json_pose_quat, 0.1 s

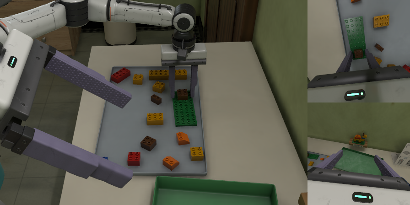R 458 -74 439, 77 14 -62, 17 -98 0, 128. L 508 530 30, 0 0 -100, -99 -16 0, 50. Base. Camera 551 -408 774, -11 76 -64, 99 12 -3
{"right": {"position": [0.458, -0.074, 0.439], "rotation": [0.038, -0.897, -0.079, -0.434], "gripper": 0.128}, "left": {"position": [0.508, 0.530, 0.030], "rotation": [0.002, -0.760, 0.650, 0.000], "gripper": 0.050}, "base": [0.000, 0.000, 0.000]}

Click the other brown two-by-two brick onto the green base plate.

{"left": {"position": [0.508, 0.530, 0.037]}}
